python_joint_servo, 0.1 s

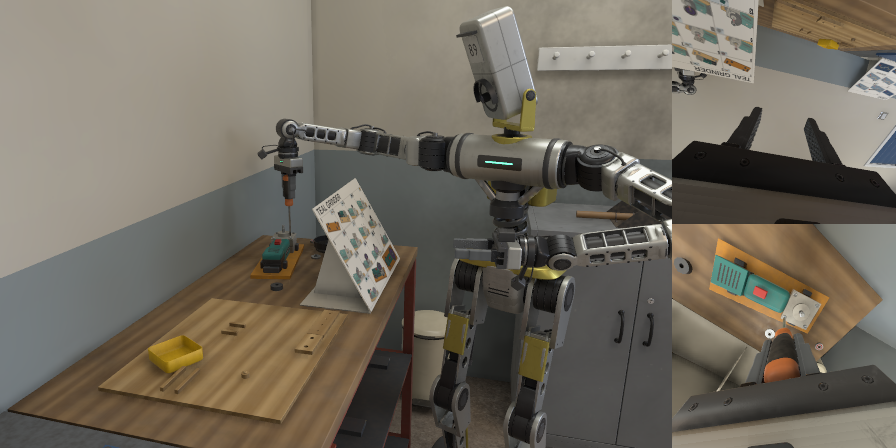R joints 89 109 -78 83 -91 100 -8, 224 -651 214, 2 0 -100, -30 -96 -1, 29. L joints 60 63 -90 128 -86 -14 150, 409 46 216, 50 -87 0, 87 50 0, 60. Torso joints 467. Base. Camera 1433 539 584, -74 -61 -27, -63 77 -1
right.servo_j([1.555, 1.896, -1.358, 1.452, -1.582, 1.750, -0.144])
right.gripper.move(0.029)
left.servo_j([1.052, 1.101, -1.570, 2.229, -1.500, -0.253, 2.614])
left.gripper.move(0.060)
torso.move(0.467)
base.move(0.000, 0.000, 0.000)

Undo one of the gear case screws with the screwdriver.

right.servo_j([1.556, 1.898, -1.360, 1.461, -1.590, 1.749, 0.377])
right.gripper.move(0.000)
left.servo_j([1.052, 1.101, -1.570, 2.229, -1.502, -0.253, 2.615])
